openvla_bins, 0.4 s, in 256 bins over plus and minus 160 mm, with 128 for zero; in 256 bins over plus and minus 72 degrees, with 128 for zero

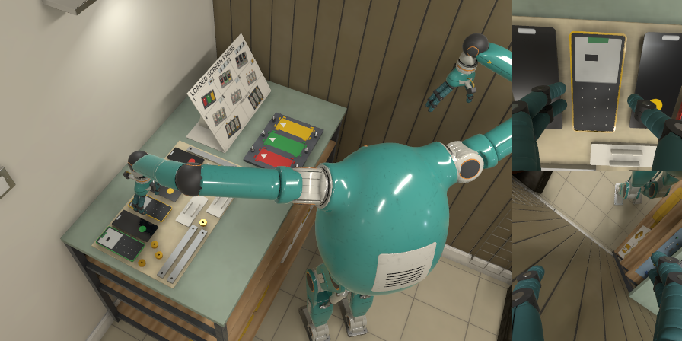R 662 -232 1594, 0 62 79, -97 18 -15, 126, tips 0 -75 146, 12 74 147, -12 74 147. L -389 111 1702, -5 60 80, 47 -69 55, 75, tips 0 47 145, 12 -45 147, -12 -45 147. Base. Camera 2262, 0 -62 -79

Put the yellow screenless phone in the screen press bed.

128 128 128 128 128 128 255 128 128 128 128 128 128 128 128 128 127 130 129 129 128 128 153 128 128 128 128 128 128 128 128 128 128 128 128
